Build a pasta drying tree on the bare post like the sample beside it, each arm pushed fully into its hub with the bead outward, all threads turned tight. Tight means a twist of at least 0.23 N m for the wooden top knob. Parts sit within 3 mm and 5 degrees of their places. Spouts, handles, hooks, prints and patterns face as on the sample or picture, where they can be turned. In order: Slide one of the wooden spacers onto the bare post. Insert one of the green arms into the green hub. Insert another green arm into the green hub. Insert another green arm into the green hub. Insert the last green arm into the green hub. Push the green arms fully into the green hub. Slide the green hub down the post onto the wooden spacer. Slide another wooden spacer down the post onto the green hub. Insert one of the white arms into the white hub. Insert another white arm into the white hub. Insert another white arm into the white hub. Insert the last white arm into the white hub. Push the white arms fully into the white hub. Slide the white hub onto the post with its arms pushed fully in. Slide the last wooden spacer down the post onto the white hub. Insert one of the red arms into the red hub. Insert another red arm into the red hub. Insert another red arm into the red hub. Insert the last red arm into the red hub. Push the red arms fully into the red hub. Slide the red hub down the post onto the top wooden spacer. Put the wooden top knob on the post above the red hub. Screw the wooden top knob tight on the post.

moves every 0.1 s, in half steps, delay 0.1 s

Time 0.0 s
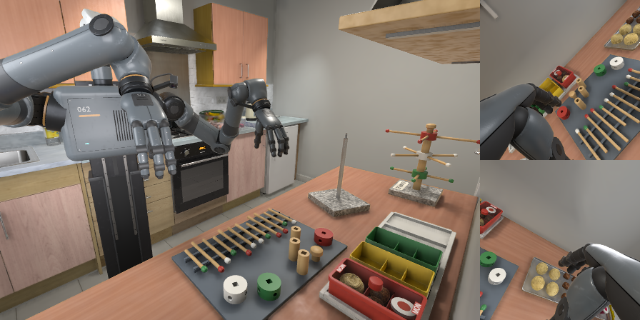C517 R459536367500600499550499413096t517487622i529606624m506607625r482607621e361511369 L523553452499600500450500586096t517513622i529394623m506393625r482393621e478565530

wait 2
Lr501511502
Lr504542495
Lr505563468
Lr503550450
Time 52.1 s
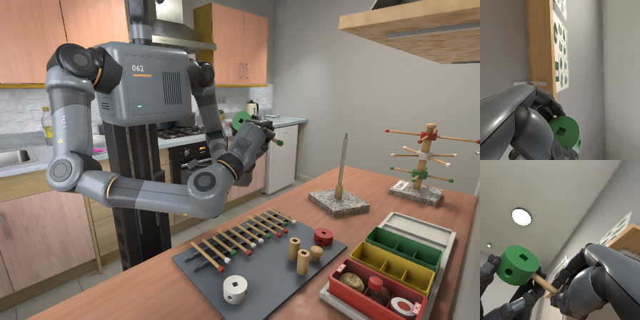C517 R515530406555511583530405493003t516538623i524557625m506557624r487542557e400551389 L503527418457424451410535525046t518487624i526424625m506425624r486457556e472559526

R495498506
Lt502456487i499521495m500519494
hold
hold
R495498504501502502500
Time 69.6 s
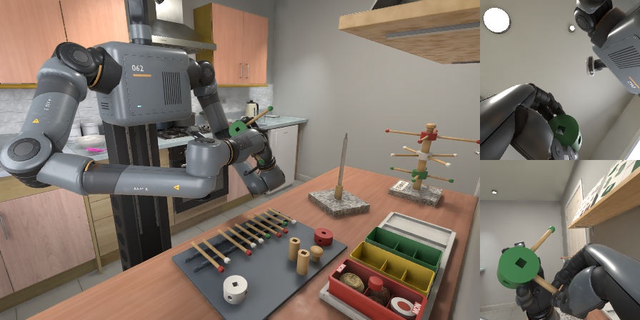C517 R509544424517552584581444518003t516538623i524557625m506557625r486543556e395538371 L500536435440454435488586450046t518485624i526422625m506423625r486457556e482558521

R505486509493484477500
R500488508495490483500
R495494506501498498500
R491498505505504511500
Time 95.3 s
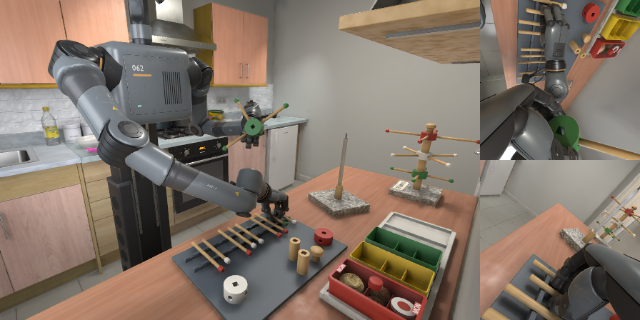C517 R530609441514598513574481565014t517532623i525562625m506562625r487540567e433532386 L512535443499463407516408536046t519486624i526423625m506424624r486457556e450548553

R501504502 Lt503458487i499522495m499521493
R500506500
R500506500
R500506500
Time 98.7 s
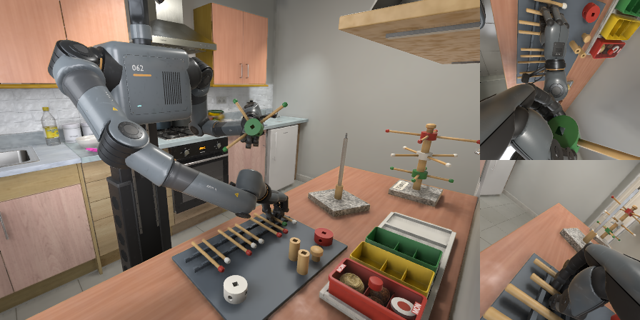C517 R530610441514598513574481565004t517536624i524557625m506557625r487540566e433533386 L512535443499463407516408536046t517486624i526423625m506423624r486457556e450548553

Rt505537480r500500497 Li499522495m499522492
Rm500482490r500500497 Li499522495m499522492
Rt506536480r500500497 Li499522495m499522492
Rr500500497 Li499522495m499522492
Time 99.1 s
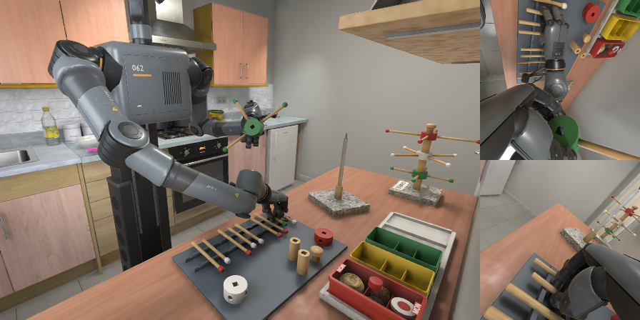C517 R530610441514598513574481565003t516538623i524557624m506557624r487540561e433533386 L512535443499463407516408536046t517486624i526423625m506423624r486457556e450548553

Li499522495m499522492
Rr500501497 Li499522495m499522492
R498496501 Li499522495m499522492
R498490501 Li499522495m499522492
R500478500r500501499 Li499522495m499522492
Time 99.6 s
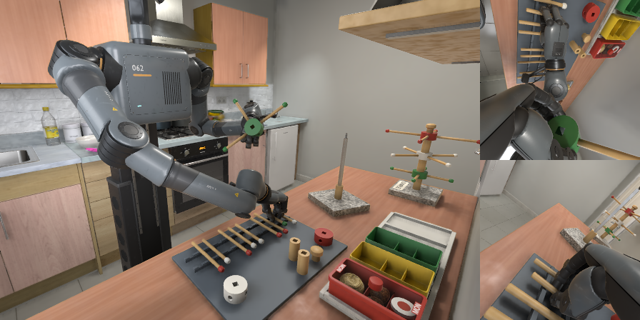C517 R530610441514598513574481565003t516538623i524557624m506557624r487541558e433532386 L512535443499463407516408536046t517486624i526423625m506423624r486457556e450548553

R502466499504500499500 Li499522495m499522492
R498456494512502499500 Li499522495m499522492
R496448485524504497500 Li499522495m499522492
R494438473532506497500 Li499522495m499522492
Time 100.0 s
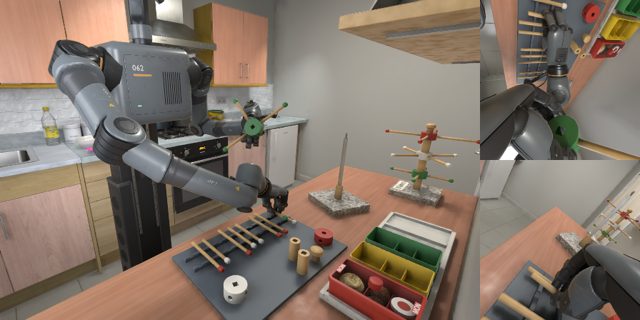C517 R530602440515597519574476563003t516538623i524557624m506557624r487542557e430531381 L512535443499463407516408536046t517486624i526423625m506423624r486457556e450548553

R491430463534508496500 Li499522495m499522492
R490420457534508496500 Li499522495m499522492
R489414455536508496500 Li499522495m499522492
R489410455536508496500 Li499522495m499522492
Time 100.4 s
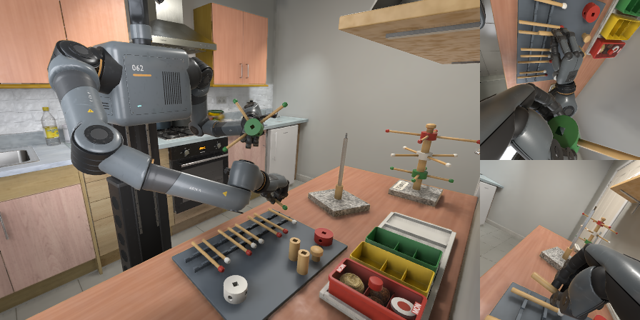C517 R528585433519589541576460550003t516538623i524557624m506557624r487542557e419533375 L512535443499463407516408536046t517486624i526423625m506423624r486457556e450548553

R487410456535508498500 Li499522495m499522492
R486408458535508498500 Li499522495m499522492
R484408465537508498500 Li499522495m499522492
R485416475537508498500 Li499522495m499522492
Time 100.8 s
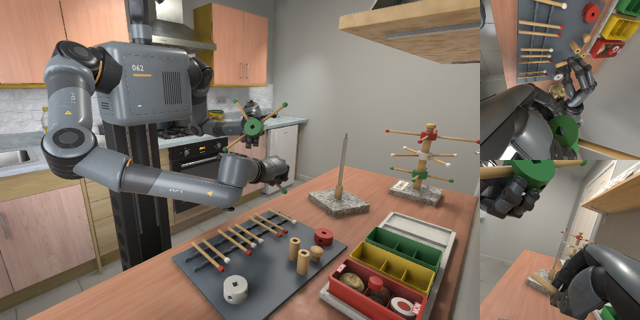C517 R526568426524577559578449536003t516538623i524557624m506557624r487542557e412533372 L512535443499463407516408536046t517486624i526423625m506423624r486457556e450548553

R484422488536508496500 Li499522495m499522492
R487436504534508496500 Li499522495m499522492
R489454518533508499500 Li499522495m499522492
R490470524529506498500 Li499522495m499522492
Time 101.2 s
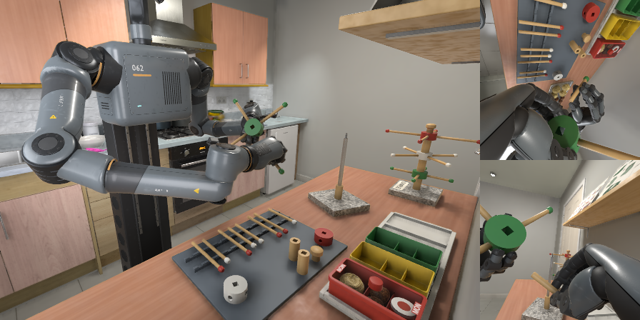C517 R523550423529559575578440517003t516538623i524557624m506557624r487542557e404536371 L512535443499463407516408536046t517486624i526423625m506423624r486457556e450548553

R493484521518504499500 Li499522495m499522492
R498494513510504499500 Li499522495m499522492
R500500506 Li499522495m499522492
Li499522495m499522492
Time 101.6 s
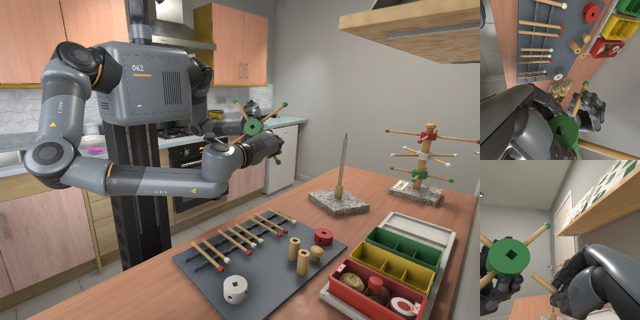C517 R522545428533547582578438504003t516538623i524557624m506557624r487542557e401541375 L512535443499463407516408536046t517486624i526423625m506423624r486457556e450548553

Li499522495m499522492
Li499522495m499522492
R498498501500498500500 Li499522495m499522492
R499498502499498498500 Li499522495m499522492
R497498505499498498500 Li499522495m499522492
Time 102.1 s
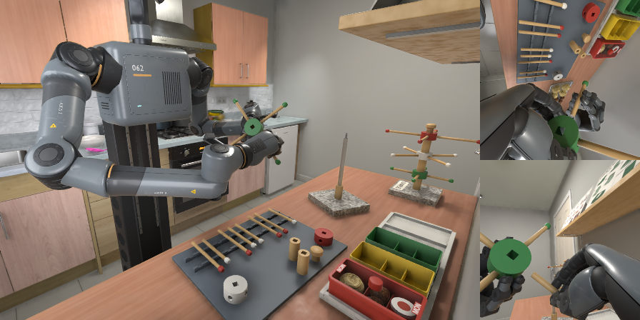C517 R521545428532546582578437505003t516538623i524557624m506557624r487542557e401541375 L512535443499463407516408536046t517486624i526423625m506423624r486457556e450548553

R496494509501496496500 Li500522495m499522492
R495492510501496496500e501508510 Li500522495m499522492
R495492510501496496500 Li500522495m499522492
R495492510 Li500522495m499522492
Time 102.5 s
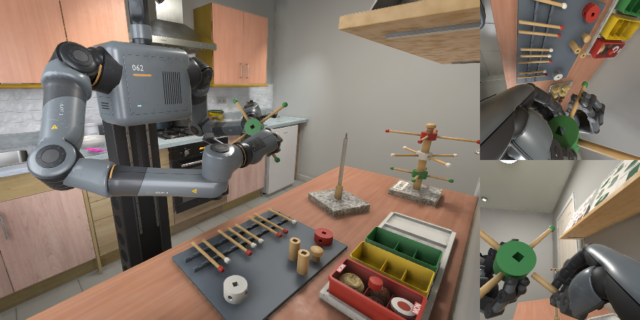C517 R520544430531545583576435507003t516538623i524557624m506557624r487542557e401543377 L512535443499463407516408536046t517486624i526423625m506423624r486457556e450548553

R493494506 Li500522495m499522492
R493494504 Li500522495m499522492
R493492506 Li500522495m499522493
R494492508 Lt505458487i500521495m499522493
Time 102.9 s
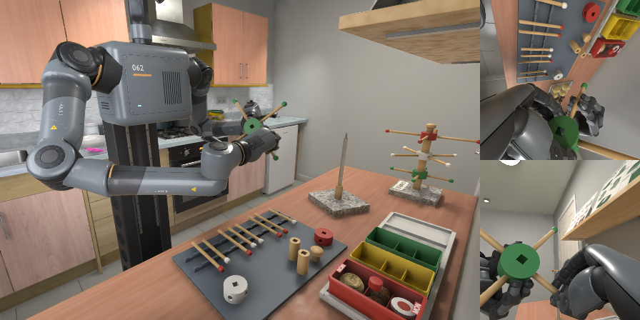C517 R519543431532545583576435507003t516538623i524557624m506557624r487542557e401542377 L511535443499463407516408536046t516486623i526424625m506424624r486457556e449548553

Li500521495m499521493
Li500520495m499521493
Li500520495m499521493
Li500520495m499521493
Lt507457487i500520495m499521493
Rt508536480i498479491r500501499 Li500520495m499521493
R496494507 Li500520495m499521493
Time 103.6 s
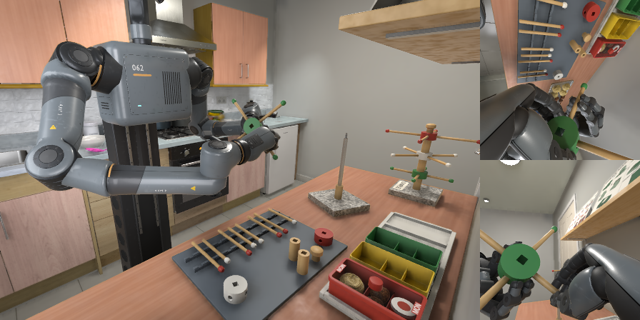C517 R519543431532545583576435506003t516538623i524557624m506557624r487542557e400542376 L511535443499463407516408537046t515486623i526424624m506424624r486457556e449548553

R495490510 Li500520495m499521493
R495488512498496494500 Li500520496m499521493
R497488511494492487500 Lt508457487i500519496m499521493
R501486510493490483500 Li500519496m499520493
